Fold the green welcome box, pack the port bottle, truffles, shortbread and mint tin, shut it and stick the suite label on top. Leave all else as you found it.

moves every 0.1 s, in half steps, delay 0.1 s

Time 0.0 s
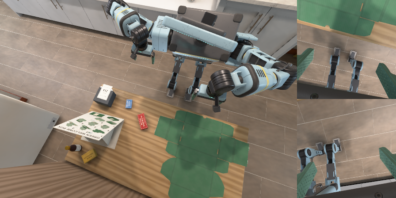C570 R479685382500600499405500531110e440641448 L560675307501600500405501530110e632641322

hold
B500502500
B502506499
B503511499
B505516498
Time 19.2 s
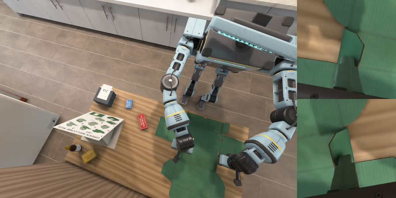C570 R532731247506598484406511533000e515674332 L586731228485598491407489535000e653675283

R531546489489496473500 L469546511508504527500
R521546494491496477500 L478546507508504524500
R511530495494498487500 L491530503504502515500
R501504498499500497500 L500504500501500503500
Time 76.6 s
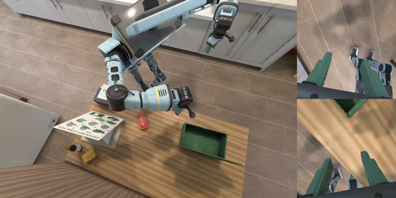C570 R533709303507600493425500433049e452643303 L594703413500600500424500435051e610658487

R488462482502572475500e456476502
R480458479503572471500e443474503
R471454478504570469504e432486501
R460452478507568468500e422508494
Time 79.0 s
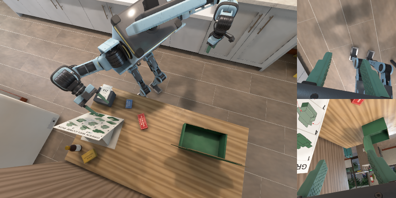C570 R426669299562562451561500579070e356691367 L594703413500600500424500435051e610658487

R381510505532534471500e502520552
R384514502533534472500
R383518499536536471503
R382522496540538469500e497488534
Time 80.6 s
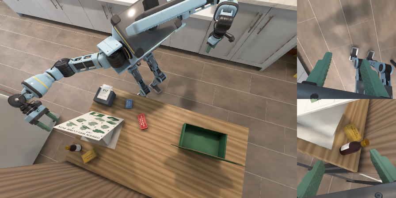C570 R343696281557565450506436423079e353679371 L594703413500600500424500435051e610658487

R513546437547558469500
R519544443544558470500
R524542449543558468500e507496468
R528542454537554470500e506504473
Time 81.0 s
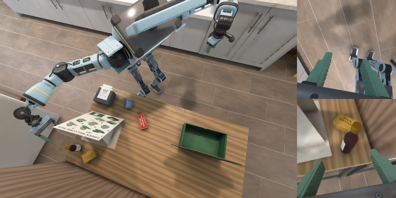C570 R345707268553569451458471414079e355676361 L594703413500600500424500435051e610658487

R528540461531546475500e504508479
R519524479517528485500e502500489
Re498498499
R499500502501500498500
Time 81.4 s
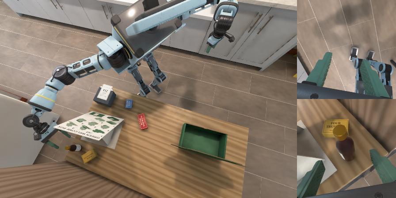C570 R351715259550571450429499429079e356676357 L594703412500600500424500435051e610658487

hold
R500500500500500500500
R500500500
R501504498
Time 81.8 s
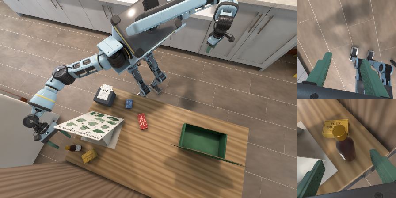C570 R351715260550571450429500429079e356676357 L594703413500600500424500435051e610658487

R513526487
R527550475
R534558467
R535554466500500500494
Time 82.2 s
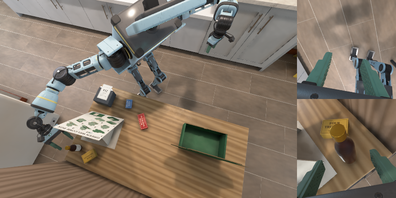C570 R353720257550571450429500430079e357678355 L594703413500600500424500435051e610658487

R528540473
R519526482e507512486
R510514492e503508495
Re501504498
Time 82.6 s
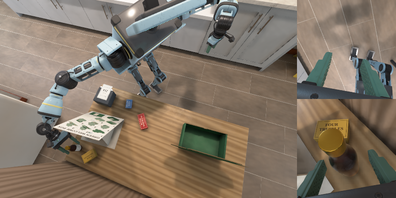C570 R359729251550571450429500429073e359681350 L594703412500600500424500435051e610659487

hold
R500502500500500500460
R500500500500500500460
R500498500500500500460
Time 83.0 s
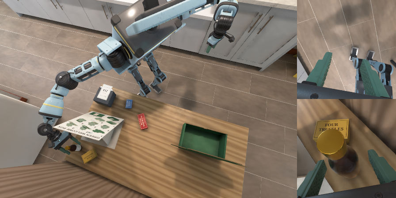C570 R360730250550571450429500430070e359681350 L594703413500600500424500435051e610658487

R500500500500500500460
R498502499500500500460
R498502499500500500490
R500502500500500500490
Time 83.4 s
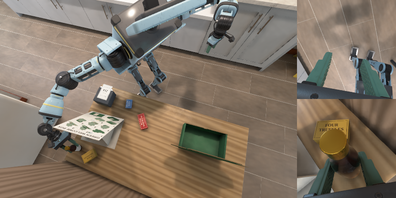C570 R360730250550571450429500429042e359681349 L594703413500600500424500435051e610658487

R500502500500500500490
hold
hold
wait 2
R497450501499498502500
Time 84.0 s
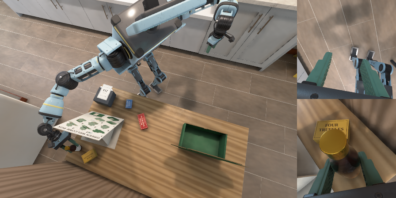C570 R360730250550570450429500429042e359681350 L594703413500600500424500435051e610658487

R493398500497494505500e495472504
R477378502486480514500
R459382504471464522500
R453386505466462523500
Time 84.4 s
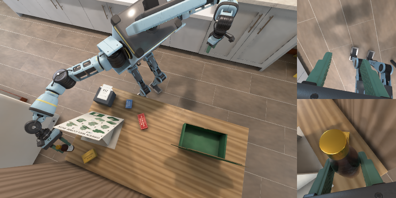C570 R356709251550571450437489423042e358676350 L594703413500600500424500435051e610658487

R461384505464466522500
R474378507462468520500e508476481
R486376510459468518500
R508378513456468519500
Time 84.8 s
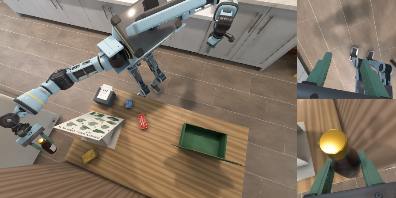C570 R348684253552565445463459417042e360670346 L594703413500600500424500435051e610658487

R528382516453470519500
R553392521453472519500
R577408525455476520500e482522541
R598430527459480518500e483534544
